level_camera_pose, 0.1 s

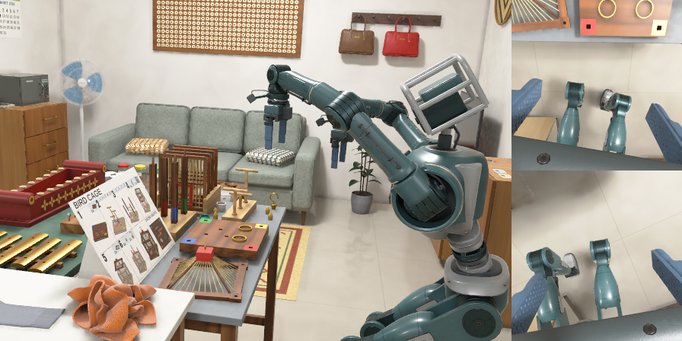R 312 394 1780, 0 100 0, 38 0 93, 110. L 75 298 1588, 0 100 0, 38 0 93, 110. Base. Camera 689, 1 24 97, 100 -5 0
R578599695500600500538500593110 L519575647500600500538500593110 B500500500

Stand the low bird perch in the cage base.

R577599695500600500538500593110 L518575647500600500538500593110 B528493512
